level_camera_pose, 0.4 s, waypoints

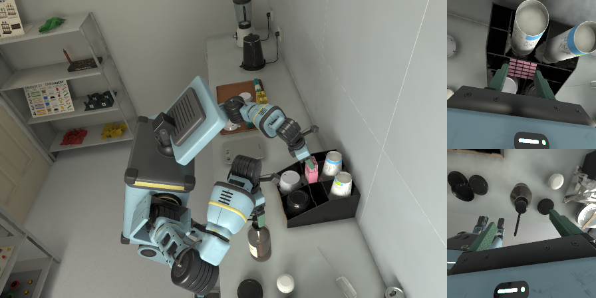R -29 857 579, 0 100 -1, 41 -1 -91, 110. L 219 945 854, 43 90 4, 9 0 -100, 53. Base. Camera 1165, -10 69 72, 99 15 0
R493714395500600499541499409110 L555736463543590504509500400053 B500500500

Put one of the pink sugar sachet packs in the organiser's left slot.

L555741463543590504509500400051
